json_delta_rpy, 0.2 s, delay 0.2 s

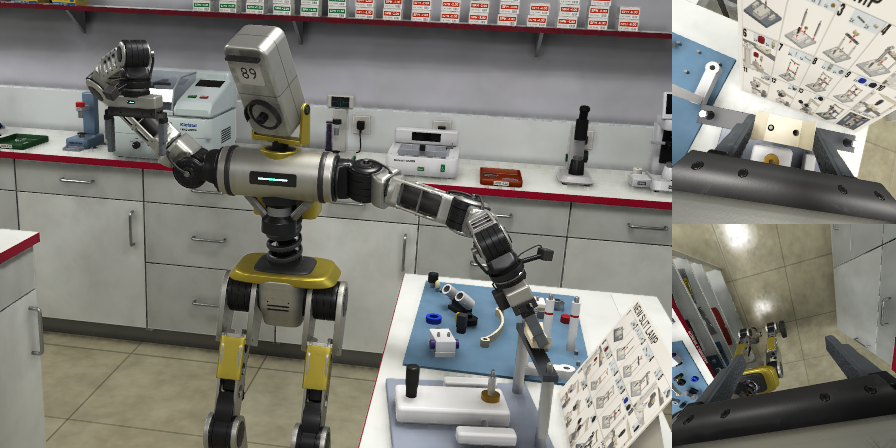R 301 -269 483, 0 0 -100, 0 -100 0, 110. L 465 630 209, -8 49 -87, 99 15 0, 75. Base. Camera 2003 468 846, -95 -15 -28, -17 98 4

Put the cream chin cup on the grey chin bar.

{"left": {"position": {"x": 0.3, "y": -0.2, "z": -0.4}, "grip": 0.59}}
